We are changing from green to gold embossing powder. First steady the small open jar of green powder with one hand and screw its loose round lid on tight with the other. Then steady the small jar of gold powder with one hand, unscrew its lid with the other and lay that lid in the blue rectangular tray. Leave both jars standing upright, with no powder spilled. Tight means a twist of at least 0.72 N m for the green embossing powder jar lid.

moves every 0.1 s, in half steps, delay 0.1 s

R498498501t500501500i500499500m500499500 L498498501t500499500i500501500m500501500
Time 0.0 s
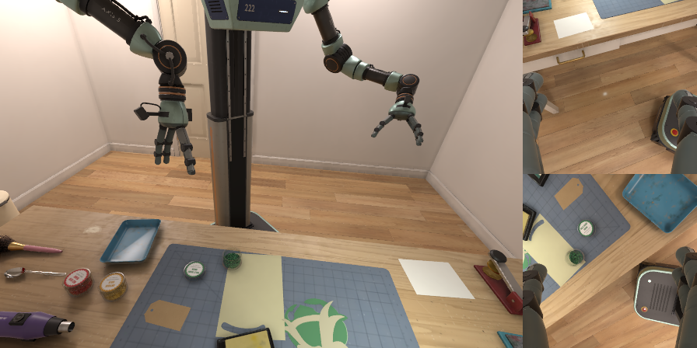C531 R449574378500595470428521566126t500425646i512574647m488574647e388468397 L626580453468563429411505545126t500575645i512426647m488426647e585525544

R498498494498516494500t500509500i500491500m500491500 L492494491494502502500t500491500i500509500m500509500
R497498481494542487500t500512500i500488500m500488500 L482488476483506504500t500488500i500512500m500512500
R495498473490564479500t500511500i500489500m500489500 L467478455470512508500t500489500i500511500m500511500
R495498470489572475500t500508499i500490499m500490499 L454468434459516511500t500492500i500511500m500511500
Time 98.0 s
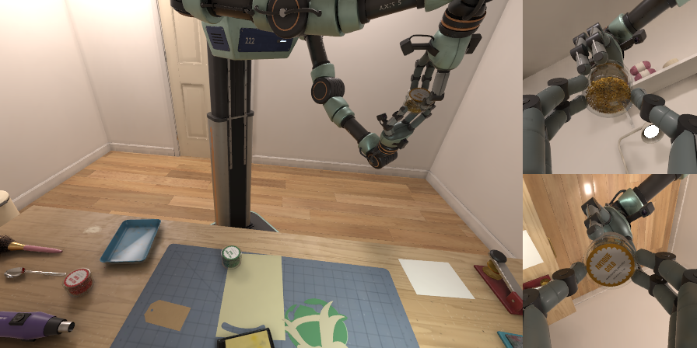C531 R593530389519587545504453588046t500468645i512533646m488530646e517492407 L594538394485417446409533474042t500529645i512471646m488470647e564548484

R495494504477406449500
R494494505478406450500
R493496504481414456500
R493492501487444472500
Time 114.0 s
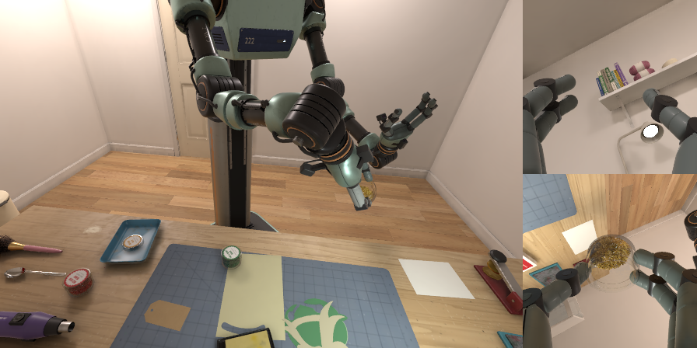C531 R553574348561573529510456589040t500472644i512532646m488528646e473539398 L594538394485417446409533474067t500543645i512458646m488459646e564548484

R407578474500520506500
R402576478498520507500
R402568481497518508500
R396564483495518510500
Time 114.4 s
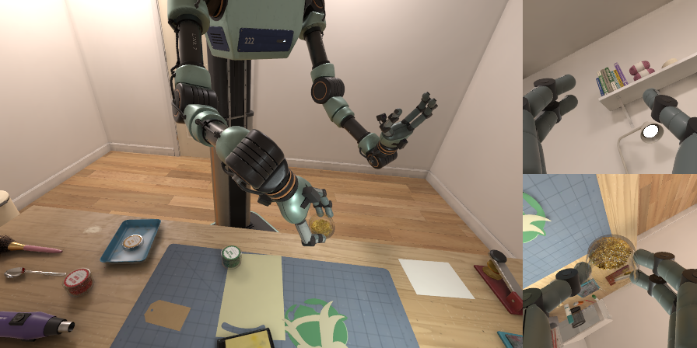C531 R532592342562576519525458587040t500472644i512532646m488528646e457545400 L594538394485417446409533474067t500543645i512458646m488459646e564548484

R390558486495518510500
R389546487492514509500
R380536489489510512500
R380520492486508512500
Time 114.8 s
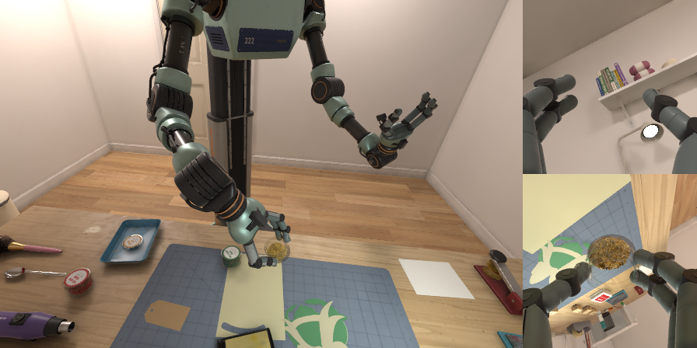C531 R508605338558581508539464585040t500472644i512532646m488528646e439547404 L594538394485417446409533474067t500543645i512458646m488459646e564548484

R379508493486506512500
R378500496488504513500
R377498497486504514500
R375500499486504514500
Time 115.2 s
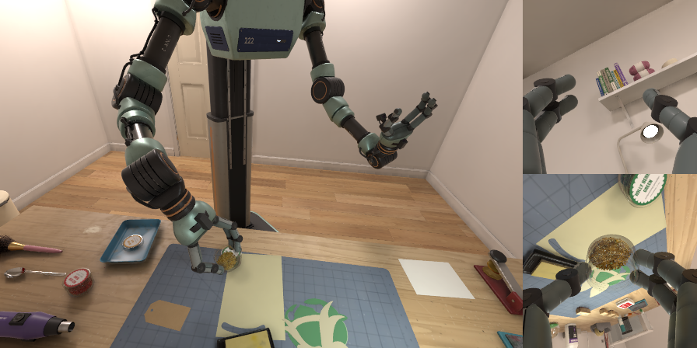C531 R481608335550587497546476586040t500472644i512532646m488528646e418542407 L593538394485417446409533474067t500543645i512458646m488459646e564548484

R377502500487506516500
R375508501487508516500
R377516500490510516500
R382520501492512515500
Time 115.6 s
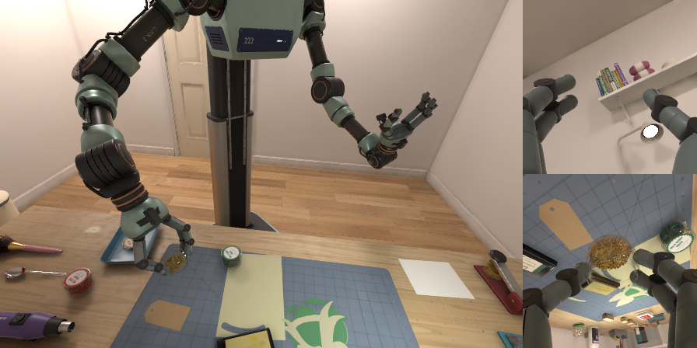C531 R453609334539591486552491585040t500472644i512532646m488528646e398529410 L593538394485417446409533474067t500543645i512458646m488459646e564548484

R387526499492514515500
R397530499493516514500
R414534497495518510500
R432540497497520508500
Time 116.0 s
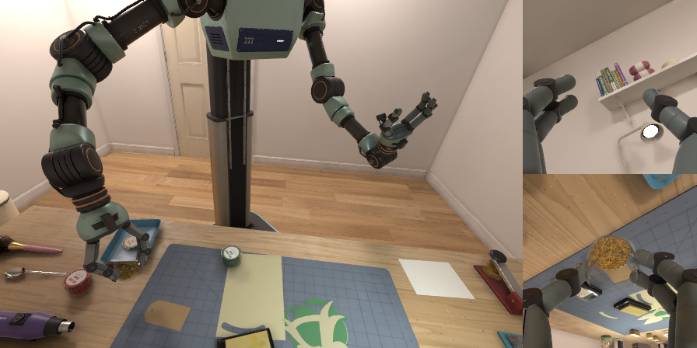C531 R428615333528594478560501580040t500472644i512532646m488528646e390520411 L594538394485417446409533474067t500543645i512458646m488459646e564548484

R453546498498522504500
R476546499502522499500
R495542504503518497500
R506534508503514497500
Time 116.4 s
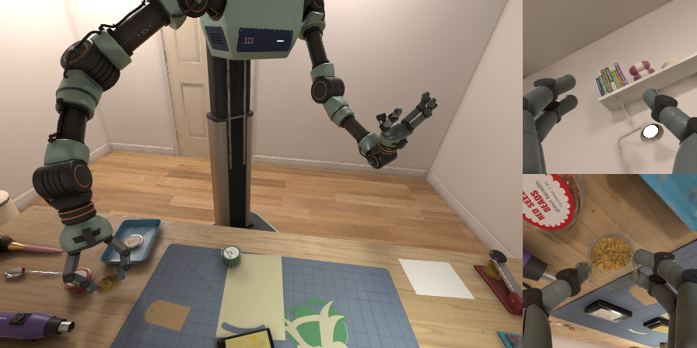C531 R417626332521594473572503569040t500472644i512532646m488528646e394527414 L593538394485417446409533474067t500543645i512458646m488459646e564548484

R509524508503510497500
R505512506
R501504504
hold
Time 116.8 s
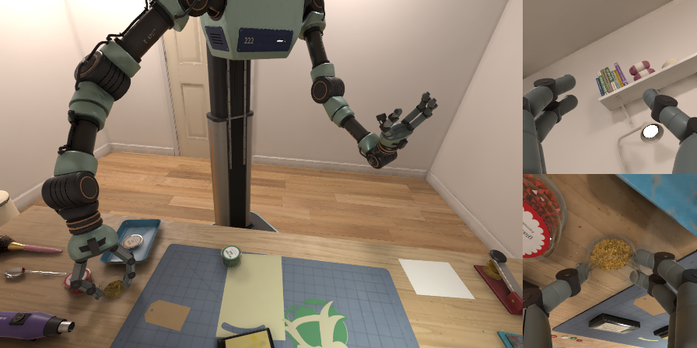C531 R418631333521594474577500564041t500472644i512532646m488528646e398532414 L594538394485417446409533474067t500543645i512458646m488459646e564548484

hold
hold
R501502504
hold
L501498502
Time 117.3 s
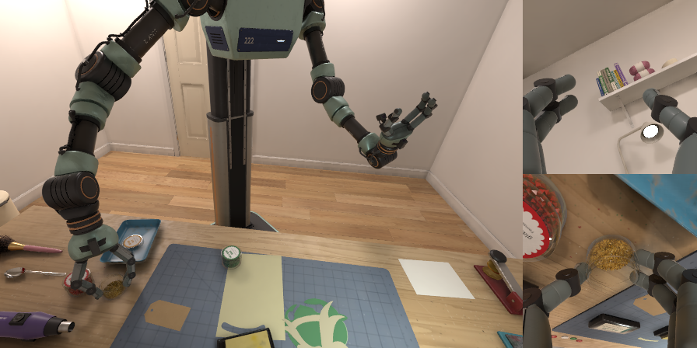C531 R418631333521594474577500564041t500472644i512532646m488528646e398533414 L594538394485417446409533474067t500543645i512458646m488459646e564548484

hold
hold
hold
R500498503
hold
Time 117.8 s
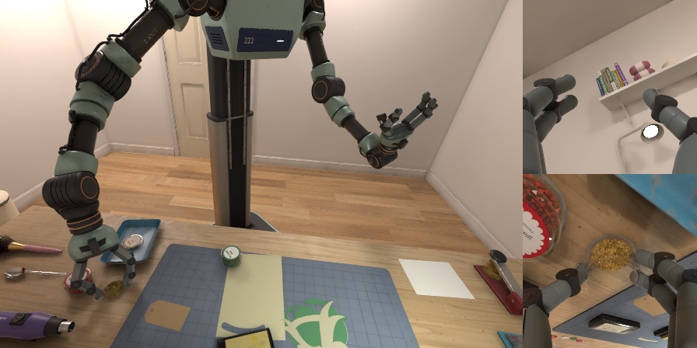C531 R418631333521594474577500564041t500472644i512532646m488528646e398533414 L594538394485417446409533474067t500543645i512458646m488459646e564548484

hold
hold
R500496503
hold
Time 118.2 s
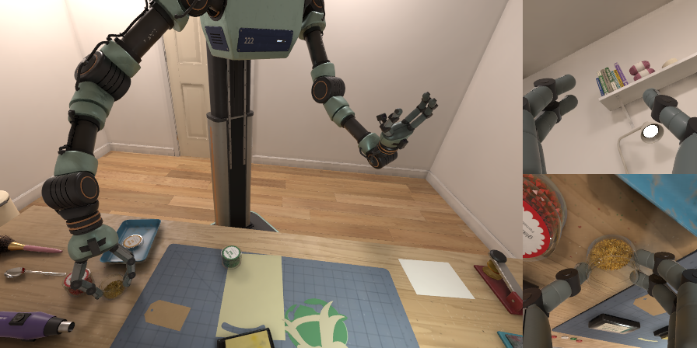C531 R418631333521594474577500564041t500472644i512532646m488528646e398532414 L594538394485417446409533474067t500543645i512458646m488459646e564548484

hold
hold
Rt500521493i500480495m500484496
Rt500506498i500494499m500495499
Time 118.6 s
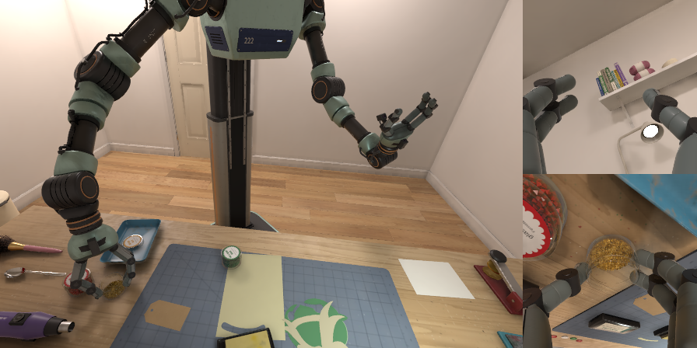C531 R418631333521594474577500564040t500472644i512532646m488528646e398532414 L594538394485417446409533474067t500543645i512458646m488459646e564548484

Rt500499500i500501500m500501500
Rt500498500i500502500m500502500
Rt500498500i500503500m500503500
Rt500496500i500504500m500504500
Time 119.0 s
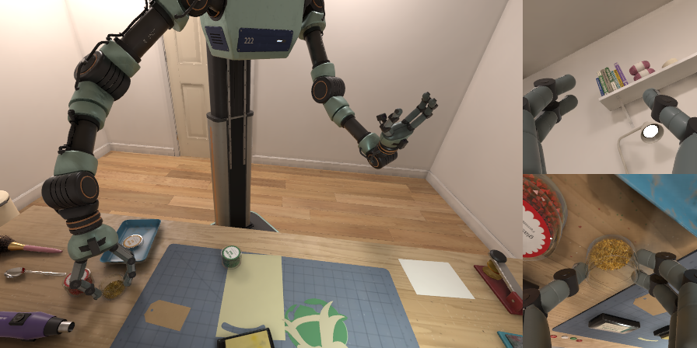C531 R418631333521594474577500564044t500470644i512533646m488530646e398532414 L594538394485417446409533474067t500543645i512458646m488459646e564548484

Rt500493500i500505500m500506500
Rt500494501i500503500
Ri500501500
Rt500498501
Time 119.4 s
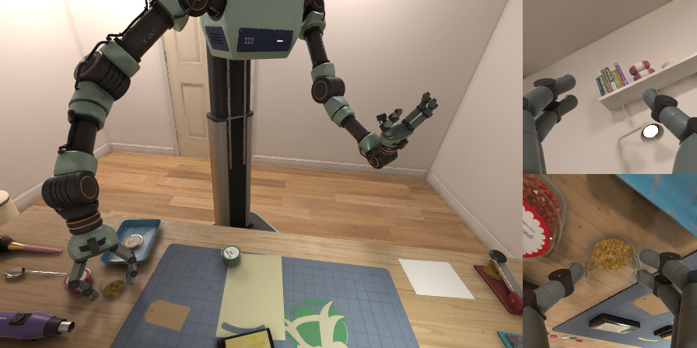C531 R418631333521594474577500564056t500464645i512538646m488535646e398532414 L594538394485417446409533474067t500543645i512458646m488459646e564548484

R498494501t500497500i500501500m500503500
R494478500497494503500
R492456499494484505500t500495500i500504500m500505500
R498426501491468511500t500488500i500512500m500512500
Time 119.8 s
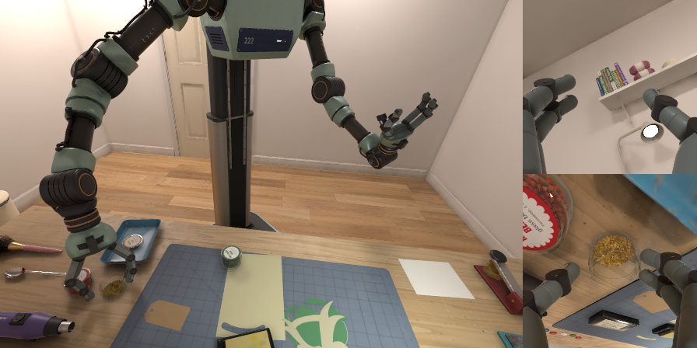C531 R417628332521594473575502566061t500460645i512538646m488538646e396531414 L594538394485417446409533474067t500543645i512458646m488459646e564548484

R512406511487452516500
R535418528486442517500m500508500
R552442540489442515500
R548466538493456511500
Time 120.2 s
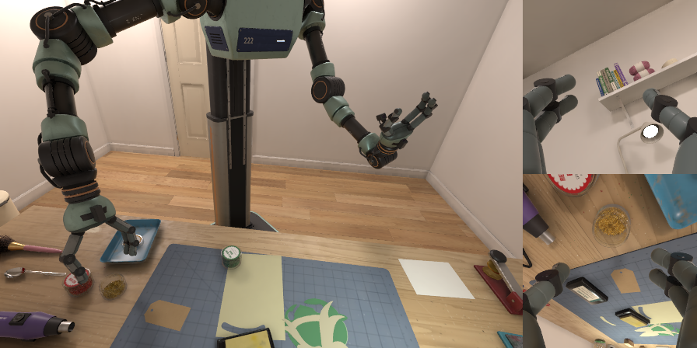C531 R422612336520594472545517588083t500449645i512549646m488549646e385510410 L594538394485417446409533474067t500543645i512458646m488459646e564548484

R533482530497472505500
R514492517
hold
R498496504
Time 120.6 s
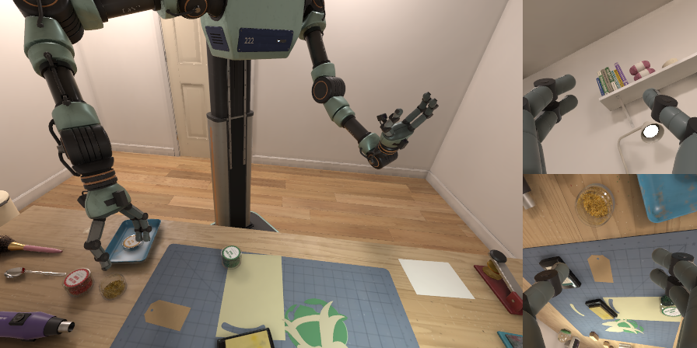C531 R428609340521594474528520594084t500449645i512550646m488550646e385499405 L594538394485417446409533474067t500543645i512458646m488459646e565548484

hold
hold
hold
hold
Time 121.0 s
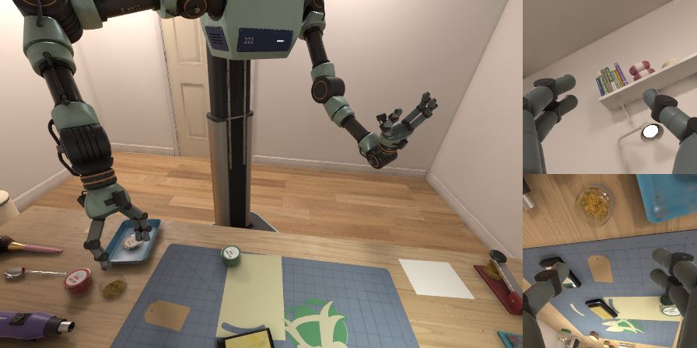C531 R428609341522594474528520594084t500449645i512550646m488550646e385498405 L594538394485417446409533474067t500543645i512458646m488459646e564548484

hold
hold
hold
hold
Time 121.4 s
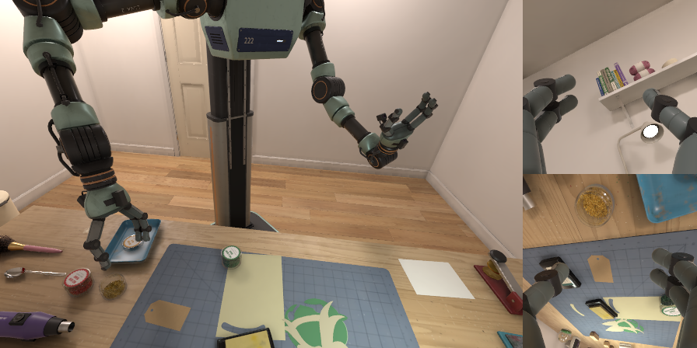C531 R428609340522594474528520594084t500449645i512550646m488550646e385498405 L594538394485417446409533474067t500543645i512458646m488459646e564548484

hold
hold
hold
